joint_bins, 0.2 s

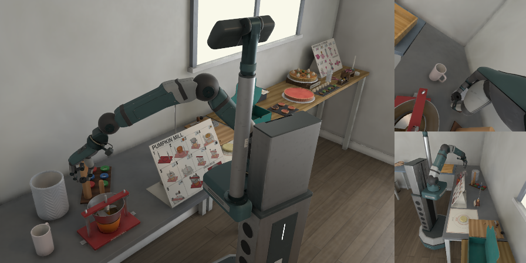R joints -72 32 82 29 0, 256 636 233, 0 0 -100, 31 95 0, 10, tips 14 30 124, 15 64 125, 7 45 63. Torso joints 569. Base. Camera -878 866 1039, 74 -47 -48, -53 -85 2

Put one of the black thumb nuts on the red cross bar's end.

116 134 132 119 127 0 128 128 128 128 128 128 128 128 128 128 128 128 128
